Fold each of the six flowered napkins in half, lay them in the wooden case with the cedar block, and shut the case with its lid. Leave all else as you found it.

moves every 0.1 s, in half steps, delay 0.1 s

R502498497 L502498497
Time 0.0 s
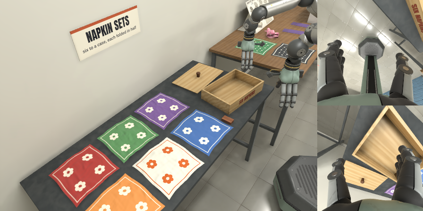C540 R622689570500600500486500401126t500425645i523574647m500574647r477574647e695602580 L632674461500600499515501599126t500576645i523426647m500426647r477426647e662586393

B501502499
B505506496
B510511491
B515516487
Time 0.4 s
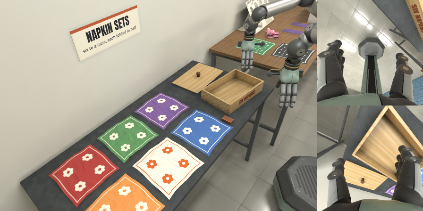C540 R622689570500600500485500401126t500425645i523574647m500574647r477574647e695602579 L632673461500600499516501599126t500576645i523426647m500426647r477426647e661586393

B519522484
R500498497 L500500497 B524527480
B529532476
B532536473
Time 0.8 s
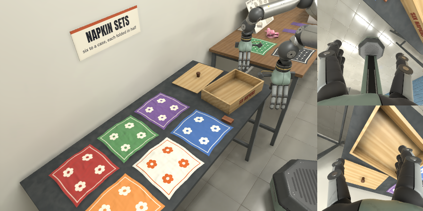C540 R618689568500600500481500402126t500425645i523574647m500574647r477574647e691602574 L622673459500600499520501598126t500576645i523426647m500426647r477426647e648586390

B535540469
B539543466
B543546464
B544548463
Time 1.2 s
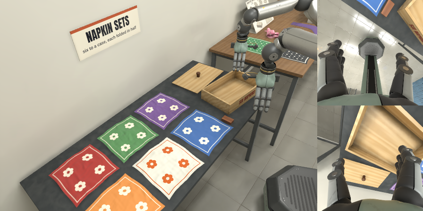C540 R610689566500600500471500404126t500425645i523574647m500574647r477574647e684602565 L603673456500600499530501595126t500576645i523426647m500426647r477426647e624586385

B547551461
B548552460
B549552459
B548553459
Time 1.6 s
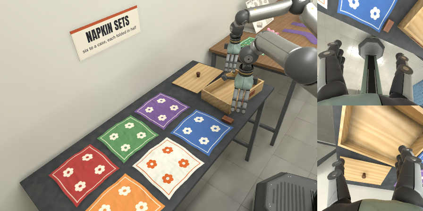C540 R600689563500600500459500409126t500425645i523574647m500574647r477574647e673602554 L579674456500600499541501591126t500576645i523426647m500426647r477426647e593586383

B548553459
B548552460
B546549462
B544548463
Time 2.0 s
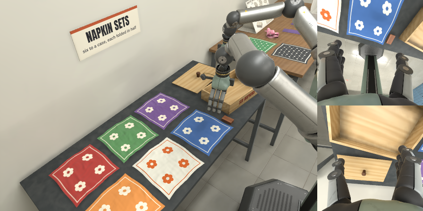C540 R589689562500600500448500414126t500425645i523574647m500574647r477574647e661602544 L556674458500600499552501585126t500576645i523426647m500426647r477426647e561586384

B541546464
B539543466
B536539470
B532535474
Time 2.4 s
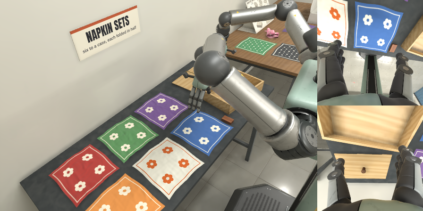C540 R580689563500600500440500420126t500425645i523574647m500574647r477574647e650602537 L536673463500600499561501579126t500576645i523426647m500426647r477426647e532586388

B528531476
B523526479
B519521484
B514517488
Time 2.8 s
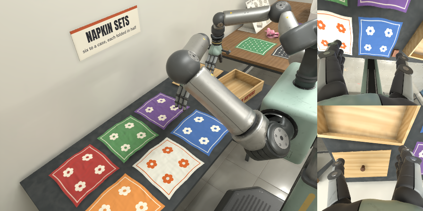C540 R574689564500600500434500425126t500425645i523574647m500574647r477574647e642602532 L523674467500600499566501575126t500576645i523426647m500426647r477426647e513586393

B509511492
B504505496
hold
hold
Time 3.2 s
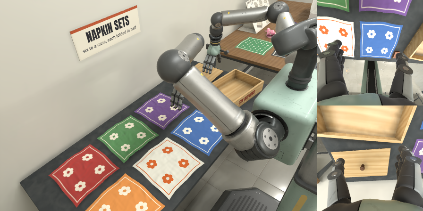C540 R572689564500600500433500426126t500425645i523574647m500574647r477574647e639602531 L519674468500600499568501574126t500576645i523426647m500426647r477426647e506585395

hold
hold
hold
hold
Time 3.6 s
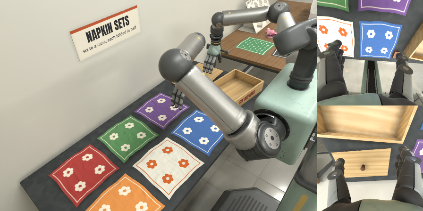C540 R573689564500600500433500426126t500425645i523574647m500574647r477574647e638602531 L520673468500600499568501574126t500576645i523426647m500426647r477426647e507586395

hold
hold
R498498489500496500500t500502500i500498500m500498500r500498500 L501502496500496500500t500497500i500503500m500503500r500503500
R497500481500490500500t500506500i500494500m500494500r500494500 L502504494500490500500t500494500i500506500m500506500r500506500
R493502471500484500500t500509500i500491500m500491500r500491500 L501508491500484500500t500491500i500509500m500509500r500509500e501498498
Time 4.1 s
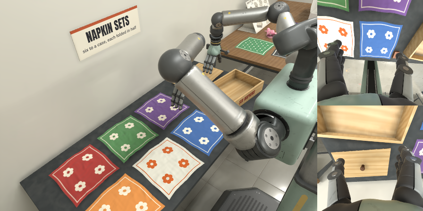C540 R573689563500600499434500425126t500425645i523573647m500573647r477573647e638602531 L520674468500600499567501574126t500575645i523427647m500427647r477427647e506586395

R492502463500480500500t500510500i500490500m500490500r500490500 L502510490500480500500t500490500i500510500m500510500r500510500e505492496
R490504452500476500500t500510499i500490499m500490499r500490499 L505514489500476500500t500490500i500510500m500510500r500510500e500500497
R490506444502472501500t500508499i500490499m500490499r500490499 L506516487500472500500t500492500i500510500m500510500r500510500
R487508438500468500500t500506500i500490500m500490500r500490500 L505518486500468500500t500494500i500510500m500510500r500510500
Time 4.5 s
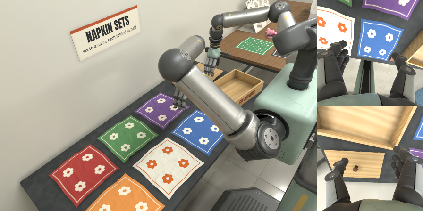C540 R571690556500600499445500416107t500436645i523561647m500561647r477561647e639601531 L521676467500600499555501583107t500564645i523439647m500439647r477439647e506585395

R486506436500464500500t500506500i500490500m500490500r500490500 L505520486502464501500t500494500i500511500m500511500r500511500
R485508434500464500500t500507500i500489500m500489500r500489500 L506520485502464501500t500493500i500511500m500511500r500511500
R485506434500464500500t500508500i500488500m500488500r500488500 L506520485501464498500t500492500i500511500m500511500r500511500
R486506432500464500500t500509500i500488500m500488500r500488500e481488492 L506520485501464498500t500492499i500511500m500511500r500511500
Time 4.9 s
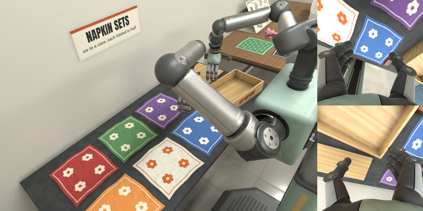C540 R568692543500600500469500405087t500443645i523548647m500548647r477548647e639600530 L522681464499600499532501595087t500557646i523452647m500452647r477452647e503588394

R485508434500464500500t500509500i500495500m500495500r500495500 L505520486500464500500t500491499i500505500m500505500r500505500
R485508434500464500500t500510500i500495500m500495500r500495500 L505520486500464500500t500491500i500505500m500505500r500505500
R485508434500464500500t500510499 L505520486500464500500t500490500i500504500m500504500r500504500
R485508434500464500500t500509499 L508520486500464500500t500490500
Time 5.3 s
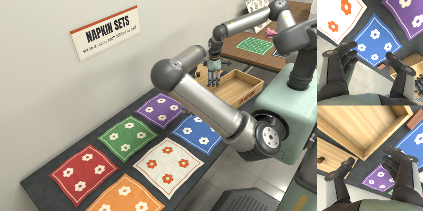C540 R565694528500600500496500400068t500453645i523539647m500539647r477539647e636598529 L523685461500600500505500600069t500547645i523461647m500461647r477461647e500592393

R485508434500464500500t500505500i500495500m500495500r500495500 L508520486500464500500t500494499i500505499m500505499r500505499
R487508435498464499500t500501500i500499500m500499500r500499500 L505520486500464500500t500500499i500501500m500501500r500501500e491512499
R487508435498466499500t500502500 L505520486500464500500t500498500
R486508432500464500500t500502500e464490485 L508520486500464500500
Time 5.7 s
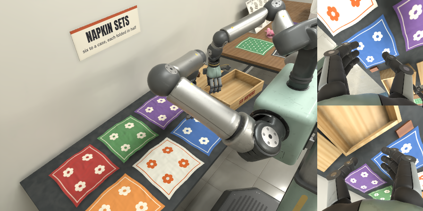C540 R561696514500600500523500403057t500460645i523535647m500535647r477535647e630597527 L524690459500600500478500597056t500540645i523465646m500465646r477465646e497596393

R485508434499464502500i500501500m500501500r500501500e464490485 L508520486500464500500
R487508435500464500500e463492484 L508520486500464500500
R487508435500466500500 L506520487500466500500
R486508439500466500500 L506518487500466500500
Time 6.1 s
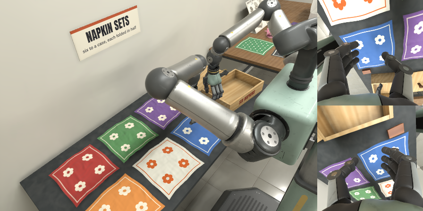C540 R558698500500600500548500412056t500462645i523536647m500536647r477536647e622595523 L525695456500600500452500588056t500538645i523464647m500464647r477464647e495599392

R488506443500468500500 L505518489500468500500
R491506450500474500500 L505514489502474501500
R493504458499478502500 L504512491500478500500
R495502469499484502500 L505508493500484500500
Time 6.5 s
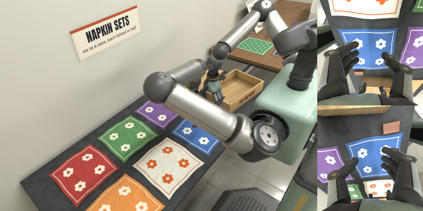C540 R555700488500600501567500426056t500462645i523536647m500536647r477536647e614594519 L526699454500600500433500574056t500538645i523464647m500464647r477464647e493602392

R498502479500488500500 L503506495500488500500
hold
R501500496
hold
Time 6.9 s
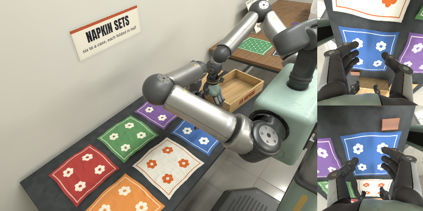C540 R554700483500600501574500432056t500462645i523536647m500536647r477536647e611594518 L526700453500600500426500568056t500538645i523464647m500464647r477464647e493603392

hold
hold
hold
R503496500 L504498498
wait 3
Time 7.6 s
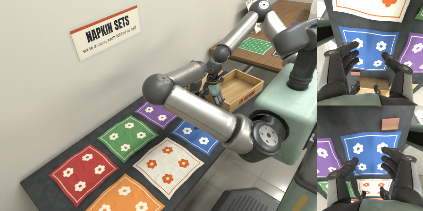C540 R554700483500600501574500432056t500462645i523536647m500536647r477536647e611594518 L527700453500600500426500568056t500538645i523464647m500464647r477464647e493603392

R501514498 L501514498
R501530498e485514504 L502530497
R503548500e479524505 L504548498
R503558500e474534509 L503558500e493530520
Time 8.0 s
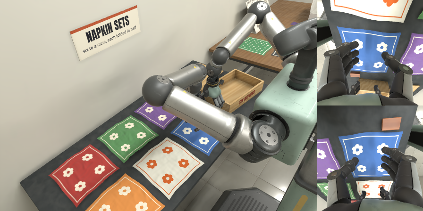C540 R554705483500600501574500432056t500462645i523536647m500536647r477536647e610595518 L527705453500600500426500568056t500538645i523464647m500464647r477464647e492605393

R503564500e472540509 L503564500e493534520
R503562500e473540508 L504562498e492538519
R503564500e474542509 L505564496e492542521
R501562498e475540507 L504560498e493540520
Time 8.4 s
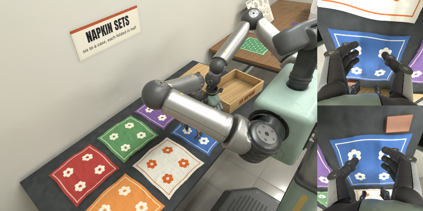C540 R555719483500600500573500432056t500462645i523536647m500536647r477536647e604603520 L527719453500600500426500568056t500538645i523464647m500464647r477464647e491612398

R503550500 L504550498e496534517
R503536500 L504538498e498526513
R501518498 L501518498
L501504498
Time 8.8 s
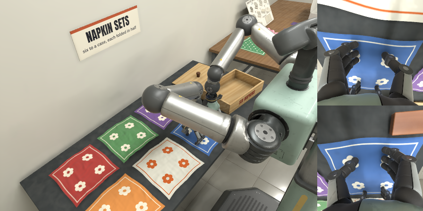C540 R555728484500600501573500432056t500462645i523536647m500536647r477536647e600610521 L528728453500600500427500568056t500538645i523464647m500464647r477464647e490619401

hold
hold
R500500500 L500500500
R500502500 L500502500
R500504500 L500504500
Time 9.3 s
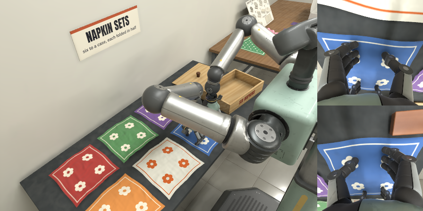C540 R555729483500600501573500432056t500462645i523536647m500536647r477536647e599611521 L528729453500600500427500568056t500538645i523464647m500464647r477464647e490620401

L500504500
R502504501
R502504501500500500500 L500504500
hold
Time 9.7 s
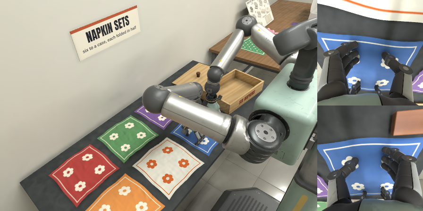C540 R555730484500600500574500432057t500462645i523536647m500536646r477536646e599611521 L528729453500600499427501568056t500538645i523464647m500464647r477464647e490620402

hold
R501502498500500500500t500503500i500497500m500497500r500497500 Lt500496500i500504500m500504500r500504500
Rt500505500i500495500m500495500r500495500 L500502500500500500500t500495500i500505500m500505500r500505500
R501502498500500500500t500505500 Lt500495500m500505500
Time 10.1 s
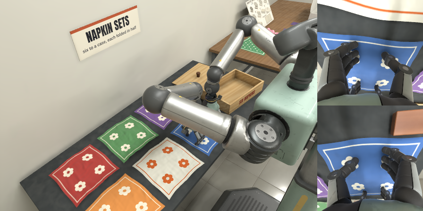C540 R555730483501600500574499432055t500463645i523535647m500535646r477535646e599611521 L528729453501600499427501568054t500537645i523464647m500465647r477465647e490620402

Rt500505500i500495500m500495500r500495500 Lt500495500i500505500m500505500r500505500
Rt500505500i500495500m500495500r500495500 Lt500495500i500505500m500506500r500506500
R503502500t500505500i500495500m500495500r500495500 Lt500495500i500505500
Rt500505500i500495500m500495500r500495500 Lt500495500i500505500m500506500r500506500
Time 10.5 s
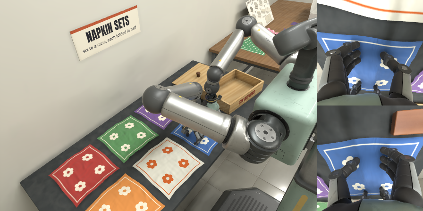C540 R554730484501600500573499432048t500466645i523532647m500531647r477531646e599611521 L527729453501600499426501568047t500534645i523468647m500469647r477470647e490620402

Rt500505500i500495500m500495500r500495500 L501502498t500494500i500505500m500506500r500506500
Rt500506500i500495500m500495500r500495500 Li500506500r500506500
Ri500494500m500495500r500495500 Lt500494500i500506500m500506500r500506500
Rt500506500i500494500m500495500r500495500 Lt500494500i500506500m500502500r500506500
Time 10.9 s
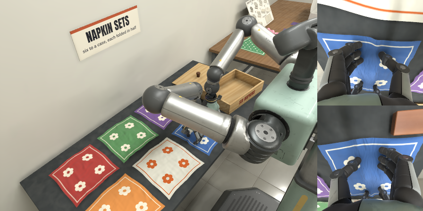C540 R554730484500600500573499432042t500469645i523529647m500528647r477526646e599611521 L528729453501600499426501568042t500530645i523473647m500470647r477476647e490620402

Rt500506500m500495500r500495500 Lt500494500i500506500m500502499r500506500
Rt500506499i500494499m500495500r500495500 Lt500494500i500506500r500506500
Rt500507499i500499499m500495500r500495500 Lt500493499i500506499r500506499
Rm500495500r500495500 Li500506500r500506500
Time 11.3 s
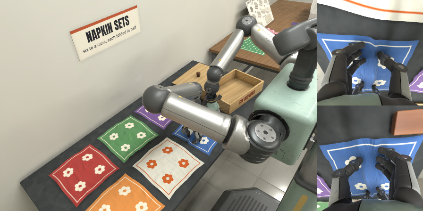C540 R554730484500600500573500432031t500473645i523526647m500521647r477519646e599611521 L527729453500600499426501568036t500525646i523479647m500472647r477484647e490620402

Rt500501500m500494500r500495500 Lt500499499i500506500r500506500
Rr500495500 Li500505500r500505500
Rm500494500r500495500 Li500506500r500506500
Rm500494500r500495500 Li500505500r500506500
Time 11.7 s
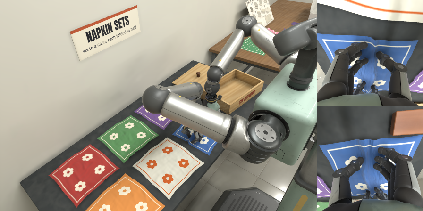C540 R555730483501600499574499432026t500475645i523527646m500518647r477513647e599611521 L528729453500600499426501568034t500524645i523486647m500472647r477490647e490620402

Rm500499499r500495500 Li500506500r500506500
Rm500499499r500495500 Li500506499r500504499
Rr500495500 Li500506499r500502499
Rm500499500r500495500 Li500506500
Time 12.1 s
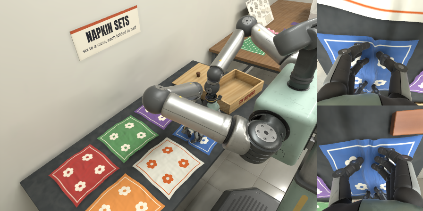C540 R555730483501600499574499432026t500474645i523527646m500518647r477509647e599612521 L528729453501600499427501568034t500524645i523491647m500472647r477493648e490620401

Rt500506499i500498500m500498500r500497499
Rt500517494i500492498m500492497r500492496 Li500505500
R500502500t500526489i500486496m500487495r500487493 Lt500495499i500503499m500503500r500504499
R500498500t500526488i500485496m500486495r500486494 L499500502t500484495i500508496m500509498r500509496
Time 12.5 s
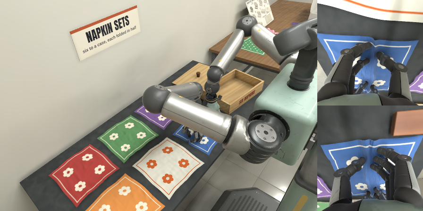C540 R555730484500600499574499432012t500484643i523522645m500513645r477504645e600612521 L528729453501600499426501568034t500524645i523494647m500472647r477494647e490620402

Rm500489497r500489496 Lt500475489i500514492m500514496r500513493
Rt500513495i500493499m500489497 Lt500475488i500514493m500514496r500513493
R504498498i500495499m500487495r500494498 Lt500483492i500511496m500511497r500510496
Rt500509496i500495499m500486494r500494498 Lt500491497m500507499r500507499
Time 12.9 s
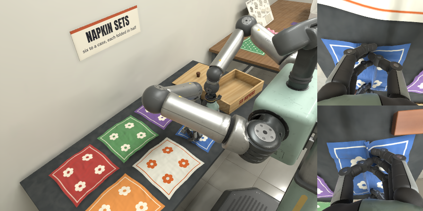C540 R554730484501600500574499432000t500498637i523510642m500510646r477493641e599611521 L527730453501600499426501568000t500501636i523508640m500486643r477506641e490620402

Rt500510495m500485494r500494498 Li500504500m500506499r500507499
Ri500497500m500484494 Lt500494498m500507498
Rt500511495 Lt500493497m500508498r500507497
Ri500498500m500483494 Lt500492496
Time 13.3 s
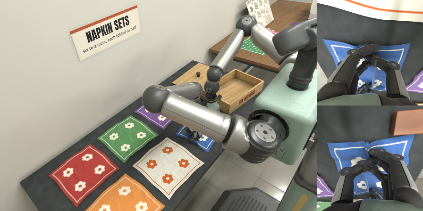C540 R554729484501600500574499432000t500499638i523506642m500510646r477491642e599611521 L527729453501600499427501568000t500499636i523512640m500487644r477508643e490620402

Rt500512494i500497500m500483493 Lm500509497
Rt500512493i500497499m500482492 Lt500492496r500506496
Rt500513492
Ri500498499
Rm500481492
Lt500492495m500510497
hold
R503498500 L501496498
R503490500 L501490498
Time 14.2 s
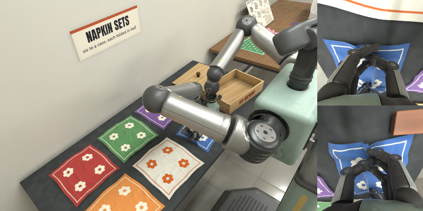C540 R555729483501600500574499432000t500499639i523502641m500510647r477491642e599611521 L528729453501600499427501568000t500498637i523513640m500487645r477508643e490620402

R502480501 L501482498
R501472498 L501472498
R501468498i500499500 L502468497
R503466500 L502466497
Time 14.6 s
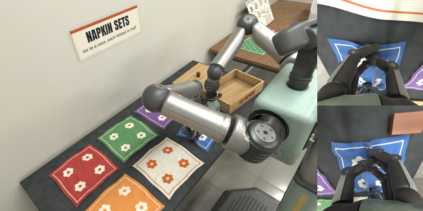C540 R555726484501600500574499432000t500500639i523502641m500508647r477491642e601609521 L527726453500600499427501568000t500498637i523513640m500488645r477508643e490618401

R503466500 L501466498502498501500
R503466500 L501466498
R501470498502500501500 L501470498
R501476498 L501476498
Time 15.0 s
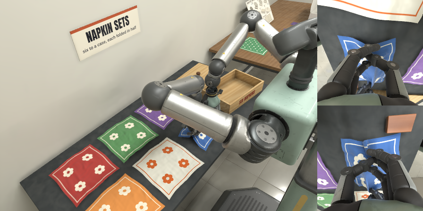C540 R555720483501600499574499432000t500500639i523501641m500509647r477491642e604605521 L528719453500600500426500567000t500498637i523513640m500488645r477508643e490614398

R503484500 L501484498
hold
hold
hold
